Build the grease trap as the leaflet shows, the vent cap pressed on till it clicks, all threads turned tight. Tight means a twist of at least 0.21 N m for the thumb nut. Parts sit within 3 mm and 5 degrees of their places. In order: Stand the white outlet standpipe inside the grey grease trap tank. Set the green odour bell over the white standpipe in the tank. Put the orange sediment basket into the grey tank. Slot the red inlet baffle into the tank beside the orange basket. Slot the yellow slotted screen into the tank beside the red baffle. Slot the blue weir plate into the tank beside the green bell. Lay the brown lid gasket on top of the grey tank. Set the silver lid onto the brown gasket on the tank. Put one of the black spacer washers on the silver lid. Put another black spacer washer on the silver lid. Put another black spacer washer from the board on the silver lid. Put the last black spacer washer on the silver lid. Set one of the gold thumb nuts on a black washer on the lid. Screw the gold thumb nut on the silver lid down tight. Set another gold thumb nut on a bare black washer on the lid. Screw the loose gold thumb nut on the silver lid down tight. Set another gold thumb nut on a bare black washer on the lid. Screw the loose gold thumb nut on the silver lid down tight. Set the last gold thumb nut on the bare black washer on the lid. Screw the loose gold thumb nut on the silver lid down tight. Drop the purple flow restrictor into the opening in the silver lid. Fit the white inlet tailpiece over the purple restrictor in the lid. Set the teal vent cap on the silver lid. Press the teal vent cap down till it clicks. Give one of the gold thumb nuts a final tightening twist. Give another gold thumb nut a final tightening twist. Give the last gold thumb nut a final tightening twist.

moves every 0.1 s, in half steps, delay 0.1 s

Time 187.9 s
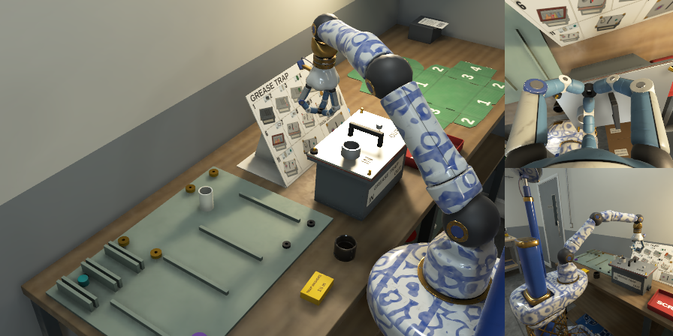C535 R548704600501600501599499511016t500484631i514508631m486508631e570636521

R561508543501530502500
R569510547501534502500
R571512550498536501500
R571512550500536500500
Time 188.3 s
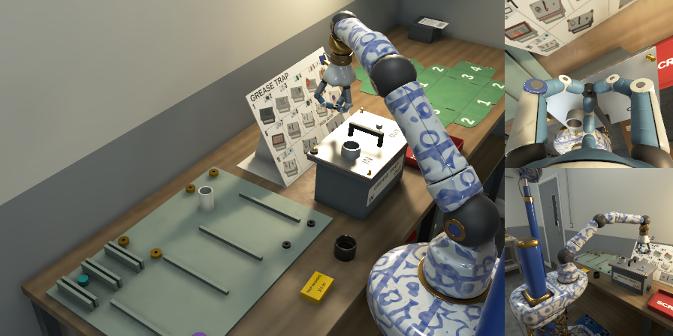C535 R561706609500600501599500488016t500484631i514508631m486508631e574639527

R571512550501536502500
R571510550501536502500
R568512548501534502500
R544526532500524500500
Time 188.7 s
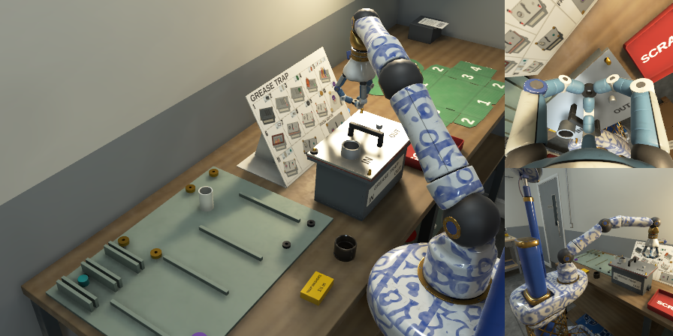C535 R577708620499600500592501462016t500484631i514508631m486508631e581647537

R522536514500512500500
R508526504
hold
R500500500
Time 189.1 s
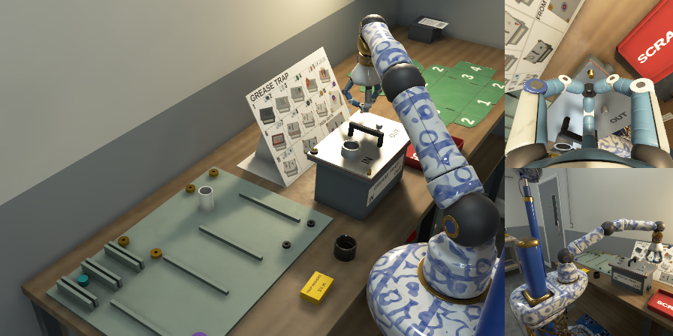C535 R581714623499600500589501454016t500484631i514508631m486508631e584651542

hold
hold
R501500504
R500502507
R501504509
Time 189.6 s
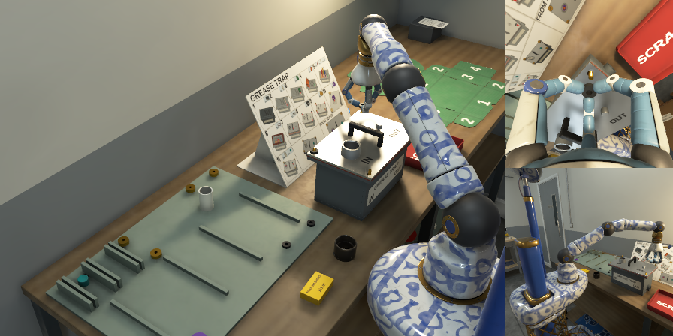C535 R581714624499600501589501454016t500484631i514508631m486508631e584652542

R501506509
R501506509502502499500
R501504509
R500504507
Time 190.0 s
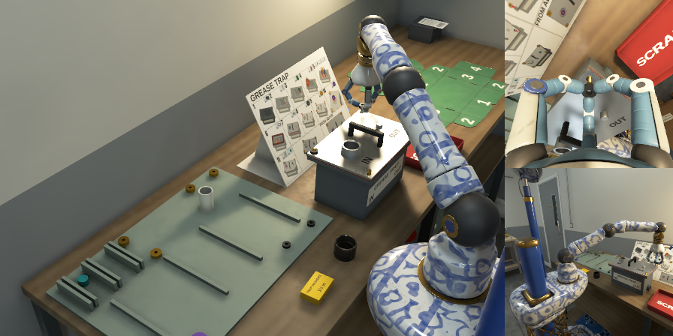C535 R582715626500600501589501453016t500484631i514508631m486508631e585654544

R500508507
R501510504
R500508500
R500508500
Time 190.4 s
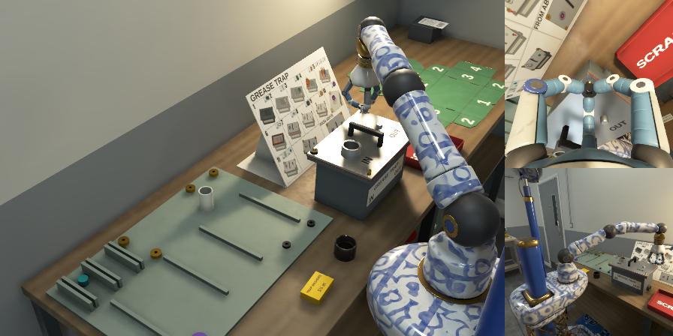C535 R582717627500600501588501453016t500484631i514508631m486508631e586656545

R500510500
R500510500
R500510500
R500510500
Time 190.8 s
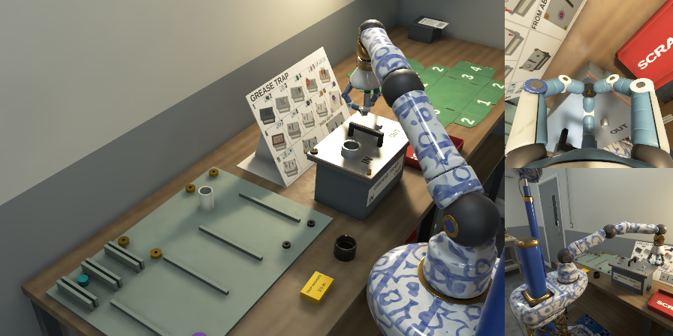C535 R582719627500600501589501453016t500484631i514508631m486508631e585656545

R500510500
R500510500
R500508500
R500500500
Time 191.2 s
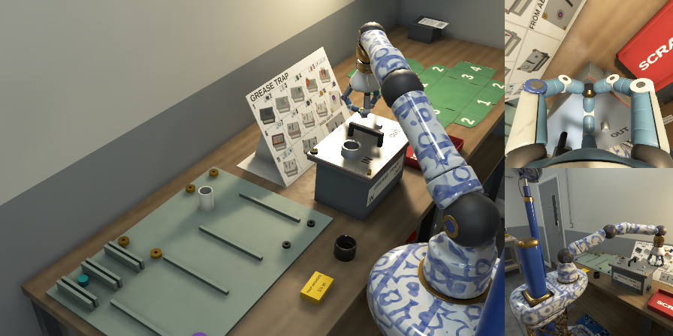C535 R582721627500600501589501454016t500484631i515507631m486508631e585657545

hold
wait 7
Ri491495495
Rt500503498i496498497m504498497
Rt500499500i499500500m501500500
